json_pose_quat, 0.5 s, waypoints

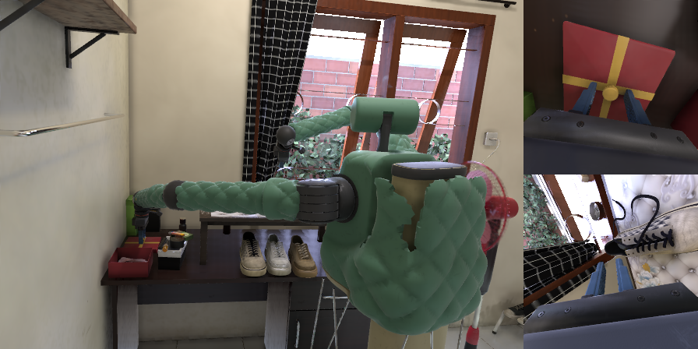R 696 -23 1183, 62 -34 -71, -62 34 -71, 20. L 1015 569 758, 0 0 -100, -93 36 0, 50. Base. Camera -768 944 1457, 85 -50 -19, -50 -87 6
{"right": {"position": [0.696, -0.023, 1.183], "rotation": [0.195, -0.468, 0.796, -0.331], "gripper": 0.020}, "left": {"position": [1.015, 0.569, 0.758], "rotation": [0.001, 0.565, -0.825, -0.001], "gripper": 0.050}, "base": [0.000, 0.000, 0.000]}

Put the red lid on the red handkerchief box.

{"right": {"position": [0.697, -0.023, 1.182]}, "left": {"position": [1.014, 0.569, 0.757], "rotation": [0.002, 0.565, -0.825, 0.000], "gripper": 0.000}}
